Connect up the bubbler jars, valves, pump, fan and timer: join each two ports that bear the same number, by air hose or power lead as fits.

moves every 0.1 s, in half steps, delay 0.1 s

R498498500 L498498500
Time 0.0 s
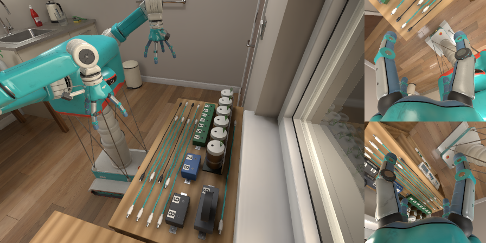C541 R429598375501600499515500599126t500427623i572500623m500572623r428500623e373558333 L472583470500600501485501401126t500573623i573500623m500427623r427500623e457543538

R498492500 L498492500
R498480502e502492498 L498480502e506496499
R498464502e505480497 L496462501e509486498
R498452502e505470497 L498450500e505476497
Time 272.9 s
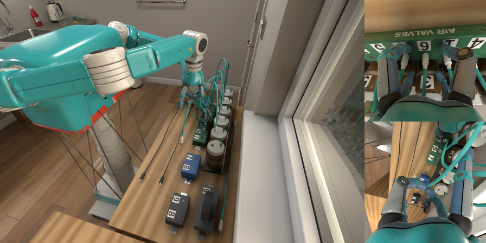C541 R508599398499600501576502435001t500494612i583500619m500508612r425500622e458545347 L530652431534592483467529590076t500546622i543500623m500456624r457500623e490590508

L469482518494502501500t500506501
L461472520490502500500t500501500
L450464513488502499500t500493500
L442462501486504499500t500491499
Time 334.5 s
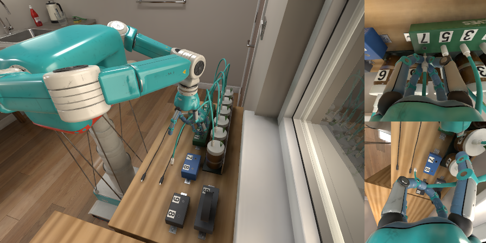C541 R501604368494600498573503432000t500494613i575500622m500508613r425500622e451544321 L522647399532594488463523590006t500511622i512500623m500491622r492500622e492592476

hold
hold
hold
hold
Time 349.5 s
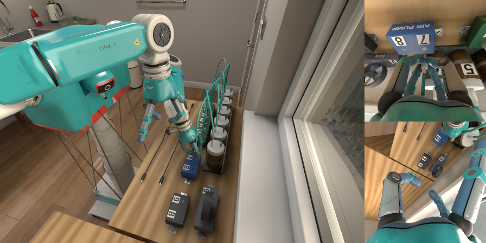C541 R487577338505599489588491453025t500481611i596500609m500519611r404500609e429529298 L511645367533593482467529590008t500509623i511500623m500488623r490500622e484590448

Li478498486m501523486r521498486
Li478498486m501523486r521498486
Li478498486m501523486r521498486
Li478498486m501523486r521498486
Li478498486m501523486r521498486
Li478498486m501523486r521498486
Li478498486m501523486r521498486
Li478498486m501523486r521498486
Li478498486m501523486r521498486
L498502500i478498486m501523486r521498486
L498506498i478498486m501523486r521498486
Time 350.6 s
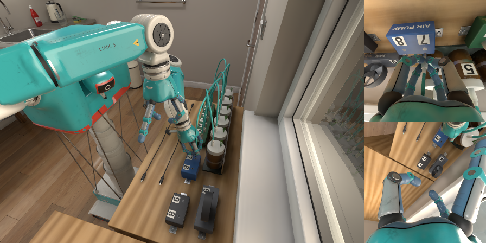C541 R487577338505599490588491453025t500481611i596500609m500519611r404500609e429529298 L511645367533593482467529590008t500509623i511500623m500488623r490500622e484590448

L498510498i478498486m501523486r521498486
L498512500i478498486m501523486r521498486
L498514500i478498486m501523486r521498486
L498512500i478498486m501523486r521498486
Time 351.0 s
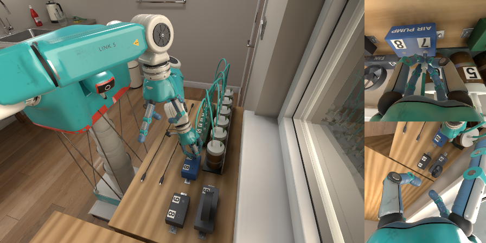C541 R487577338505599490588491453025t500481611i596500609m500519611r404500609e429529298 L511648367533593482467529590008t500509623i511500623m500488623r490500622e483591447

L500510502i478498486m501523486r521498486
L500508502t500485491i477498485m501524485r522498485
Lt500483489i474498482m501527482r525498482
Lt500481487i472498479m501529479r527498479
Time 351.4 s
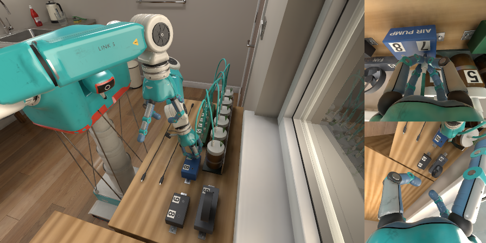C541 R487577339505599489588491453025t500481611i596500609m500519611r404500609e429529298 L511649367533593482467530590008t500509623i511500623m500488623r490500622e482592447

Lt500480487i471498478m501530478r528498478
Li471498478m501530478r528498478
Li471498478m501530478r528498478
Li471498478m501530478r528498478
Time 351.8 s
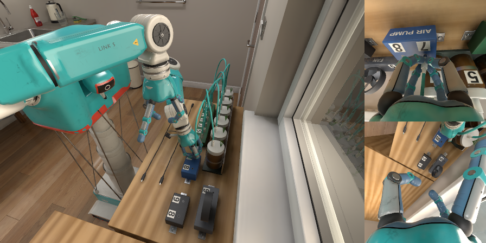C541 R487577339505599489588491453025t500481611i596500609m500519611r404500609e429529298 L511650367533593482467529590007t500509622i511500622m500488623r490500622e482592447

Li471498478m501530478r528498478
Li471498478m501530478r528498478
L500508500i471498478m501530478r528498478
L500514500i471498478m501530478r528498478
L500522500i471498478m501530478r528498478
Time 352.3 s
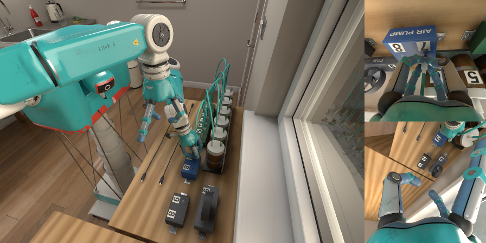C541 R487577339505599489588491453025t500481611i596500609m500519611r404500609e429529298 L511650367533593482467530590007t500509622i511500622m500488623r490500622e482592447

L500528500i471498478m501530478r528498478
L500534500i471498478m501530477r528498478
L500532498t500479486m500530478r527500479
L500522498
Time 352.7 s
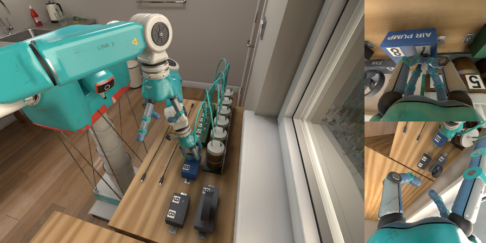C541 R486576339505599489588490453025t500481611i596500609m500519611r404500609e429529298 L511652367534592481467530589007t500509622i510500622m500488622r490500622e481593447

L500512498
L500504498
L500496498
L500494498
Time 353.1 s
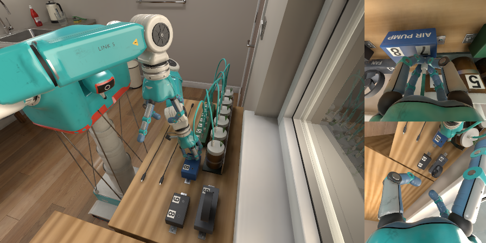C541 R487577339505599489588491453025t500481611i596500609m500519611r404500609e429529298 L511652367533593482467529590007t500509622i510500622m500488622r490500622e481593447

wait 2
Lt500487492i481500488m500520488r518500489
Lt500498499i496500499m500504499r503500499
Lt500501500i501500500m500499500r499500500
Lt500502500i502500500m500498500r498500500
Lt500503499i503500499m500497499r497500499
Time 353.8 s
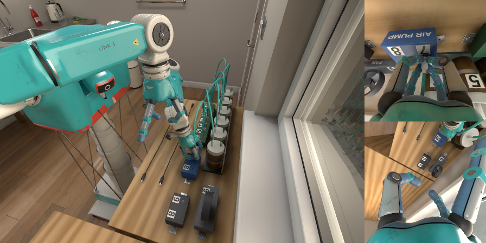C541 R487577339505599489588491453025t500481611i596500609m500519611r404500609e429529298 L511652367533593482467529590011t500511623i513500623m500486623r488500623e481593447

Lt500507499i506500499m500494499r494500499
Lt500517500i516500500m500486500r485500501
Lt500523500i522500500m500479500r478500501
L498498502t500528501i524500501m500476501r475500502
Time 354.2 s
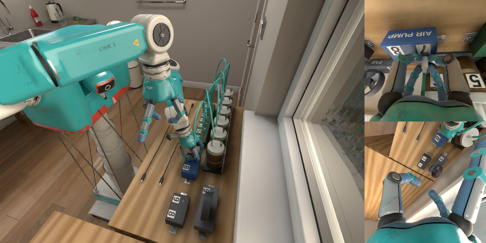C541 R487577338505599490588491453025t500481611i596500609m500519611r404500609e429529298 L511652366533593482467530590030t500521622i522500623m500478623r479500622e481593447

Lt500526500m500483500r482500500
Lt500524500r490500500
Lt500521500m500496500
Lt500500501i504500500
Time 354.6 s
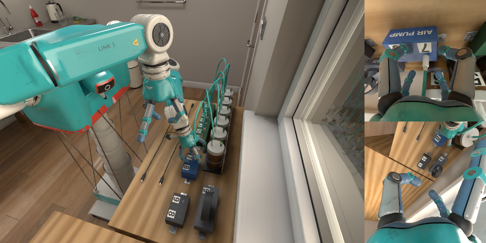C541 R487577338505599490588491453025t500481611i596500609m500519611r404500609e429529298 L511651366533593481467530590078t500550622i539500623m500458623r458500623e481593447

Lt500492502i505500501
Lt500491501i506500501
Lt500495500i507500501
hold
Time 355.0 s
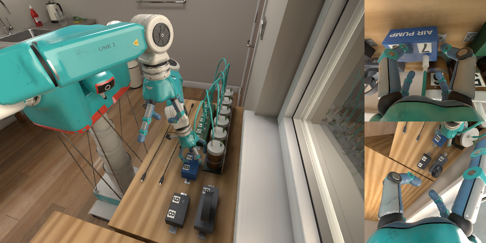C541 R487577338505599490588491453025t500481611i596500609m500519611r404500609e429529298 L511651366533593481467530589073t500544623i540500622m500457623r458500623e482593447

Lt500499500i508500501
L497504503i508500501
L495502505i509500501
L490496508
L481488510i510500502
L470476516
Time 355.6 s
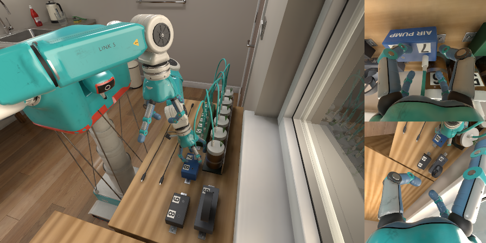C541 R487577338505599490588491453025t500481611i596500609m500519611r404500609e429529298 L510650367533593481467530589073t500543623i544500623m500457623r458500623e482593448

L456462521i501500500
L445456527i495500499e519492527
L438452529i494500499
L440456528
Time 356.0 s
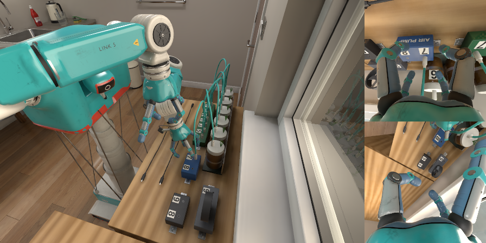C541 R487577338505599490588491453025t500481611i596500609m500519611r404500609e429529298 L500643372533593481467530590073t500543623i546500623m500457623r458500623e486592454

L455466519
L473478512502498500500
L487490505
L496496501
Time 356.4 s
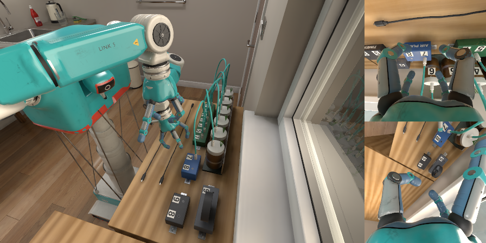C541 R487577338505599490588491453025t500481611i596500609m500519611r404500609e429529298 L492637375533593482466529589073t500543623i543500623m500457623r458500623e487591455

hold
hold
Lt500501500i501500500m500499500r498500500
Lt500507502i511500501m500493502r487500501
Lt500517503i527500499m500483502r472500500
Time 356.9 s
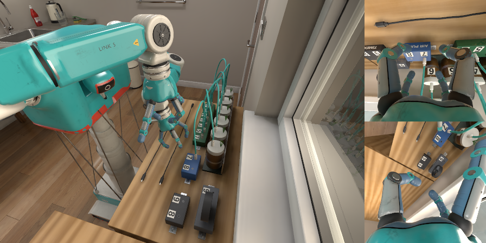C541 R487577338505599490588491453025t500481611i596500609m500519611r404500609e429529298 L492637375533593482466529589077t500545624i546500624m500455624r454500624e487591455

Lt500524500i541500492m500475500r455500489
Lt500521498i535500489m500478498
Li523500489r478500489
Li512500492r489500493
